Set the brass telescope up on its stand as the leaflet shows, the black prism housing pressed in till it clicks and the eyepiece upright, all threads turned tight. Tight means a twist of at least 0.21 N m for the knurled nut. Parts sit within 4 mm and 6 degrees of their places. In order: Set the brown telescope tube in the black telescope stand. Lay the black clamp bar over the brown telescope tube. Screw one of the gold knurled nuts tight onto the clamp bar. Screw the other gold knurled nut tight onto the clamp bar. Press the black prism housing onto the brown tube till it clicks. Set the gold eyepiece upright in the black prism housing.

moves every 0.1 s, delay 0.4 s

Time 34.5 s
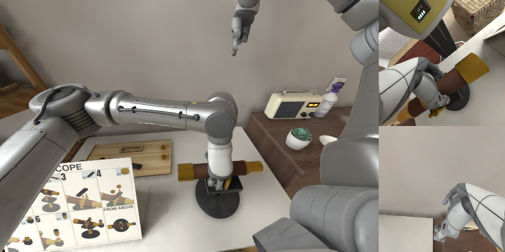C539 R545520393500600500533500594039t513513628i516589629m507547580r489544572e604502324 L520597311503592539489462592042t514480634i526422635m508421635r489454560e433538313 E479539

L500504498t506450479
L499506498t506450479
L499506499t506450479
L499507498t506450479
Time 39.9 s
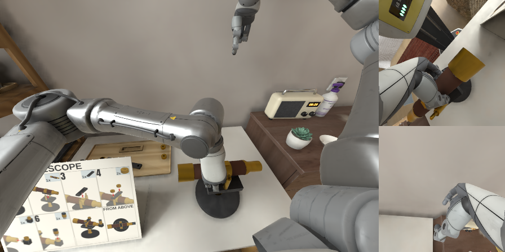C539 R545519393500600500533500594039t513513628i516589629m507547580r489544572e604501324 L519597312519585549491452587040t514479634i525424635m506422635r489454560e425540312 E479539

Lt506452481
L499499498501500499500t506452481
L499500498503501499500t506452481
L499501498505501499500t506452481
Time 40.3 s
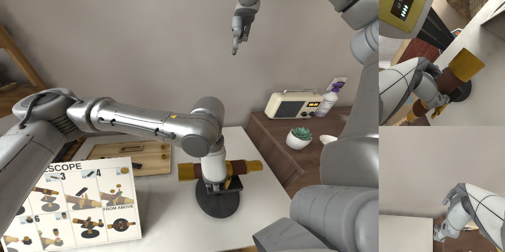C539 R545519393500600500533500594039t513513628i516589629m507547580r489544572e604501324 L519597311519585549491452587040t514479634i526424635m507422635r489454560e425540312 E479539

L499501499506501498500t506452481
L499500498505501498500t506452481
L499500498504501498500t506452481
Lt506452481
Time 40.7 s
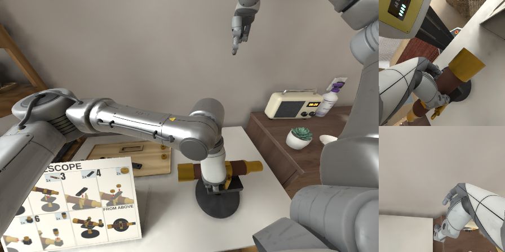C539 R545519393500600500533500594039t513513628i516589629m507547580r489544572e604501324 L519598312520583552491449586040t514479634i526424635m507422635r489454560e425540312 E479539

L500498498501500500500t506452481
Lt506453481
Lt506453481
Lt506453481
